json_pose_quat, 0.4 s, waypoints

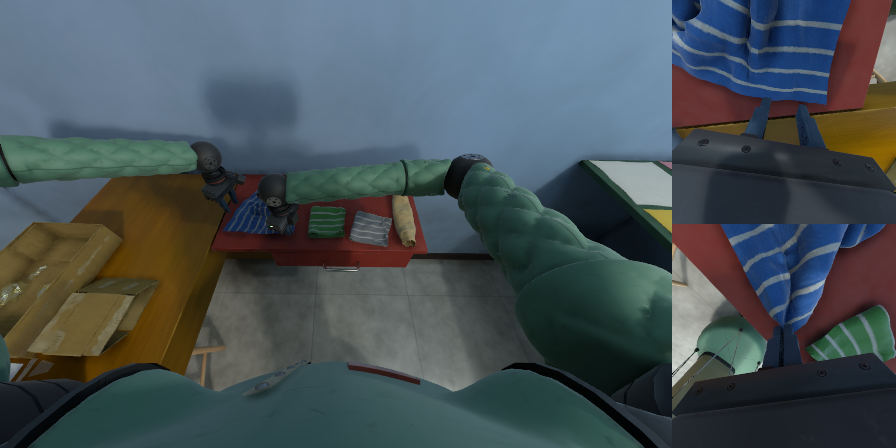R 595 166 811, 9 0 -100, 92 -39 8, 2. L 700 388 826, 1 0 -100, -93 36 0, 36. Base. Head 0 52. Camera 139 5 1434, 61 0 -79, 0 -100 0
{"right": {"position": [0.595, 0.166, 0.811], "rotation": [0.023, 0.834, 0.550, 0.037], "gripper": 0.002}, "left": {"position": [0.700, 0.388, 0.826], "rotation": [0.003, -0.564, 0.826, 0.000], "gripper": 0.036}, "base": [0.000, 0.000, 0.000], "head": [-0.001, 0.900]}

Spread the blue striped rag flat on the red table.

{"right": {"position": [0.597, 0.158, 0.811], "rotation": [0.023, 0.823, 0.566, 0.037], "gripper": 0.001}, "left": {"position": [0.688, 0.386, 0.824], "rotation": [0.003, -0.581, 0.814, 0.001]}, "base": [0.000, 0.000, -0.001], "head": [0.001, 0.899]}
